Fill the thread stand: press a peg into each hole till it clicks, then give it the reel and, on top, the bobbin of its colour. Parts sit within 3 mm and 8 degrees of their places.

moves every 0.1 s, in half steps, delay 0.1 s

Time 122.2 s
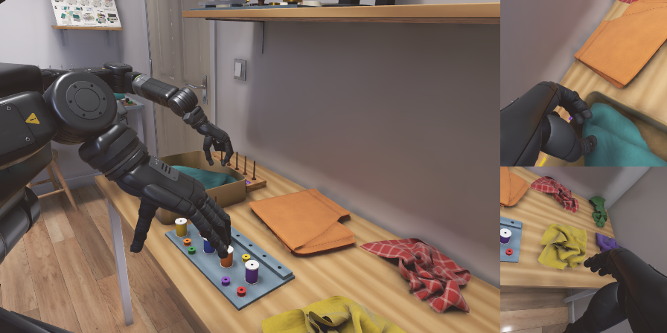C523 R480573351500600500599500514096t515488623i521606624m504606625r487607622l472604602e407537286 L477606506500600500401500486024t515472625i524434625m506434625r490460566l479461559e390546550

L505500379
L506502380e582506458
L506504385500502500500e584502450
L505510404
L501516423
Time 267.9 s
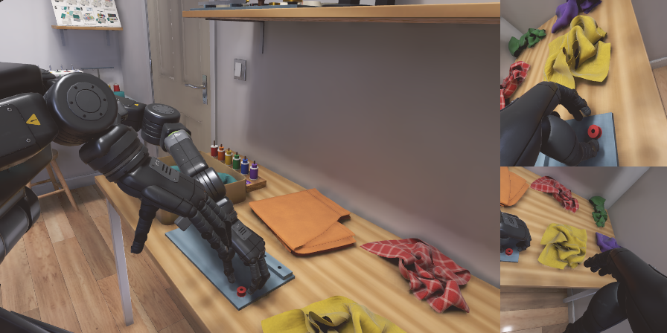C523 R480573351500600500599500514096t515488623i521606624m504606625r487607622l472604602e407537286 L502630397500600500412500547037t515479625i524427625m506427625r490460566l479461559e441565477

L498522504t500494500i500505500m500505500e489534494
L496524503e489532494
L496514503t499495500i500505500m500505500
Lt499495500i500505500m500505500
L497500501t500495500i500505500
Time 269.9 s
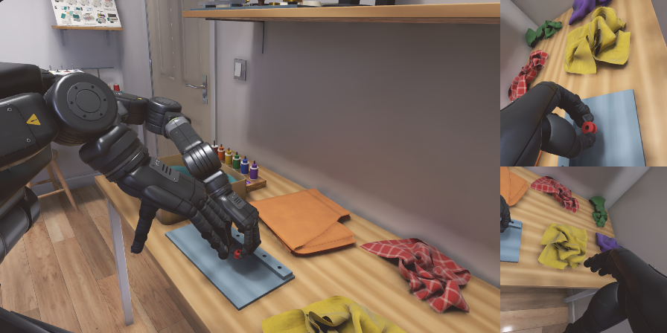C523 R480573351500600500599500515096t515488623i521606624m504606625r487607622l472604602e407537286 L498620419500600500409500541013t515467625i524440626m506439625r490459560l479459553e437563502

L478482616500488500500e459486592
L478484616501488503500
L477482617501488503500
L478482618500488500500
L477482617500488500500
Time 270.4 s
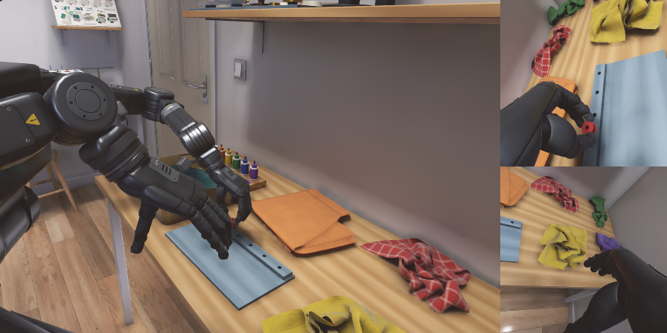C523 R480573351500600500599500514096t515488623i521606624m504606625r487607622l472604602e407537286 L493616447500600500405500531013t515467625i524440626m506439625r490459559l479459553e424560524

L478484616500488500500e438478571
L478484616501488503500
L478482616500488500500
L478482616500486500500
L477482617500486500500
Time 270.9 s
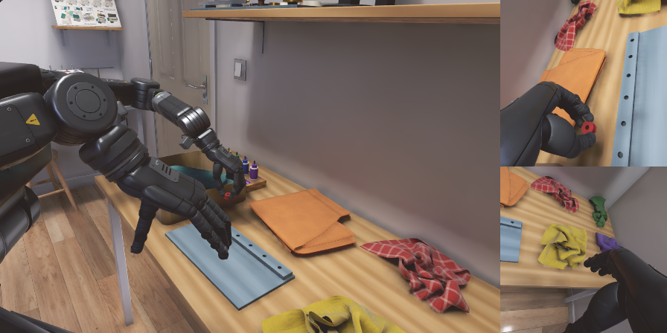C523 R480573351500600500599500514096t515488623i521606624m504606625r487607622l472604602e407537286 L488612476500600500402501521013t515467625i524440626m506439625r490459559l479459553e408555540

L478484616500488500500
L478482616500488500500e428476540
L478482616502488501500
L478482616502488501500
L478484616500488500500
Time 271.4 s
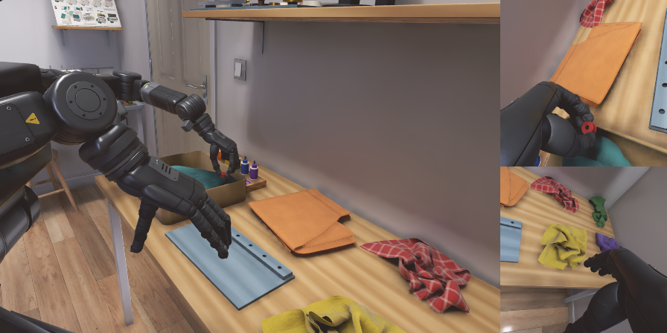C523 R480573351500600500599500514096t515488623i521606624m504606625r487607622l472604602e407537286 L482608504500600500401500510013t515467625i524440626m506439625r490459559l479459553e390551550

L479484614500488500500
L479482614500488500500t502492498m500503499r500499499
L478482616500488500500
L479482614500488500500
L479484614500486500500
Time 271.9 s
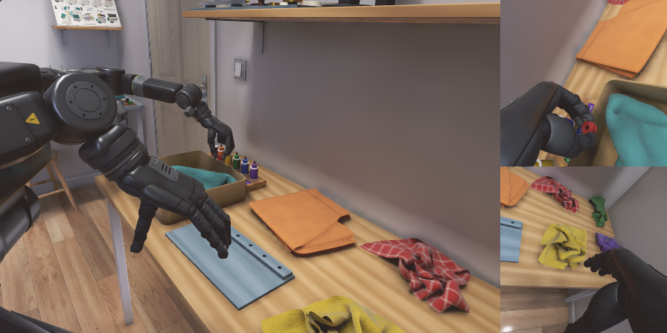C523 R480573351500600500599500514096t515488623i521606624m504606625r487607622l472604602e407537286 L477604533500600500400500500013t515467625i524440626m506439625r490458559l479459553e376548554

L479484616500486500500
L479482616502488501500
L479482614502488501500
L479482614500488500500
L479484614500488500500
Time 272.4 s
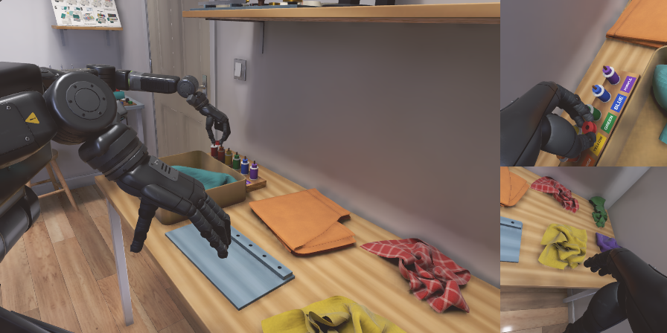C523 R480573351500600500599500514096t515488623i521606624m504606625r487607622l472604602e407537286 L472601561500600500401500489013t515467625i524440626m506439625r490458559l479459553e370547554

L479484614500488500500e502492501
L480488612502488501500
L481494606503488499500
L483510589502490501500
L486528567500492500500
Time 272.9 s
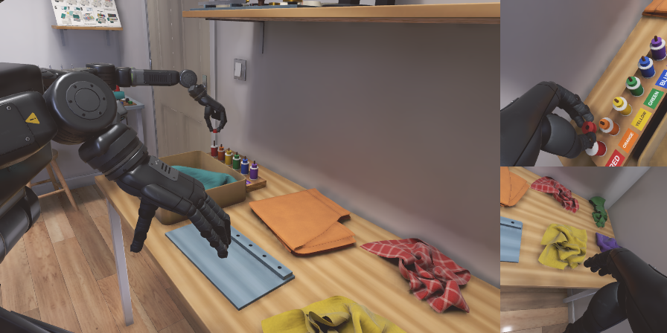C523 R480573351500600500599500514096t515488623i521606624m504606625r487607622l472604602e407537286 L467599589500600500402500479013t515467625i524440626m506439625r490458559l479459553e373547554

L493536542500494500500
L497532519
L500518504
hold
L501500498
